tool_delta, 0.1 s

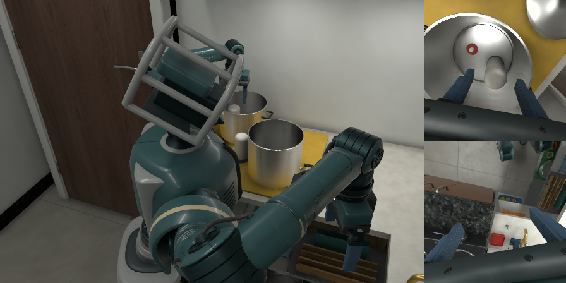R 217 598 521, 0 100 0, -4 0 100, 110. L 56 777 1395, 0 100 1, -98 0 18, 68. Base. Camera 951, -2 57 82, 100 4 0

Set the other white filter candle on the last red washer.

R500500500 L539489483500501457502 B500500500
